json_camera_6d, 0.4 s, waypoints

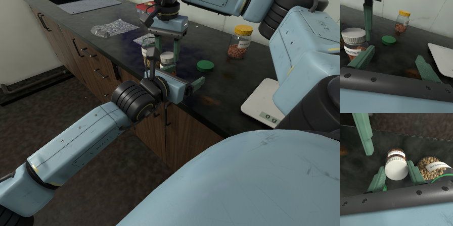R -7 -195 549, 0 67 74, -91 -31 28, 50. L 48 -115 487, 60 -44 67, 79 45 -42, 96. Camera 363, 0 -68 -74
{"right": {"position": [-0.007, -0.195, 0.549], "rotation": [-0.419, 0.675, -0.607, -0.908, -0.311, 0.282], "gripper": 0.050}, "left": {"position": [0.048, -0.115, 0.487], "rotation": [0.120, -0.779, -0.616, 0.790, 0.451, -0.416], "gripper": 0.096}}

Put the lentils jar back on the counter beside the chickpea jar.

{"right": {"position": [-0.007, -0.194, 0.549], "rotation": [-0.419, 0.675, -0.607, -0.908, -0.311, 0.282], "gripper": 0.067}, "left": {"position": [0.048, -0.115, 0.487], "rotation": [0.119, -0.779, -0.616, 0.790, 0.450, -0.417], "gripper": 0.096}}
